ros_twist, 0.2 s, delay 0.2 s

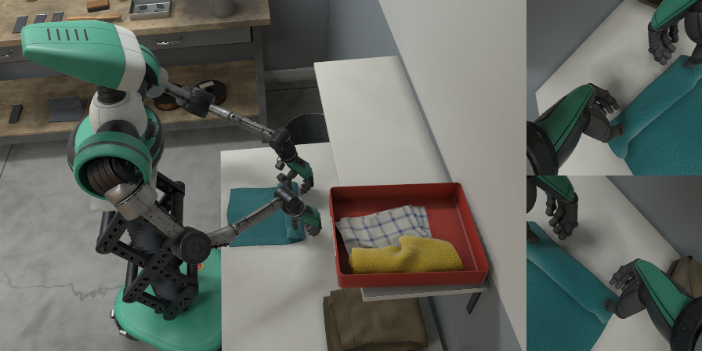R 520 -105 820, -23 4 -97, 96 18 -22, 30, tips 15 24 124, 21 69 125, 4 69 125, -13 69 122, -28 71 110. L 521 62 823, -24 -5 -97, -95 23 22, 30, tips 15 -25 124, 21 -69 125, 4 -69 125, -13 -70 121, -27 -71 109. Base. Camera 387 -1137 2241, 1 67 -74, 100 -8 -6

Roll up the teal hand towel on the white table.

right_twist: {linear: {x: -0.004, y: 0.001, z: -0.039}, angular: {x: 0.00, y: 0.04, z: 0.00}}
right_gripper: {position: 0.030}
right_thumb: {thumb_x: 0.000, thumb_y: 0.000, thumb_z: 0.000}
right_index: {index_x: 0.000, index_y: 0.000, index_z: 0.000}
right_middle: {middle_x: 0.000, middle_y: 0.000, middle_z: 0.000}
right_ring: {ring_x: 0.000, ring_y: 0.000, ring_z: 0.000}
right_little: {little_x: 0.000, little_y: 0.000, little_z: 0.000}
left_twist: {linear: {x: -0.002, y: -0.002, z: -0.038}, angular: {x: 0.02, y: 0.07, z: -0.01}}
left_gripper: {position: 0.030}
left_thumb: {thumb_x: 0.000, thumb_y: 0.000, thumb_z: 0.000}
left_index: {index_x: 0.000, index_y: 0.000, index_z: 0.000}
left_middle: {middle_x: 0.000, middle_y: 0.000, middle_z: 0.000}
left_ring: {ring_x: 0.000, ring_y: 0.000, ring_z: 0.000}
left_little: {little_x: 0.000, little_y: 0.000, little_z: 0.000}
cmd_vel: {linear: {x: 0.000, y: 0.000}, angular: {z: 0.00}}
